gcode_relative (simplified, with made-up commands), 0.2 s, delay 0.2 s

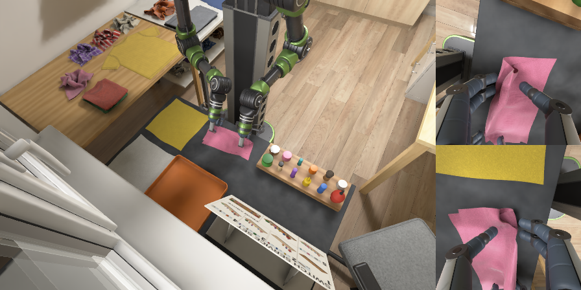R 292 60 28, 0 0 -100, -99 -13 0, 35, tips 0 -27 146, 12 26 146, -12 26 147. L 292 219 29, -1 0 -100, 98 20 -1, 36, tips 0 27 145, 12 -26 147, -12 -26 146. Base. Camera 831 509 1000, -40 -34 -85, -56 83 -7

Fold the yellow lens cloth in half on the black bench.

T1 G91 G1 X-3.0 Y-0.2 Z14.4 A0.0 B0.0 C0.5 S36.3
T2 G91 G1 X-1.6 Y0.1 Z14.2 A0.2 B-0.3 C0.0 S36.7
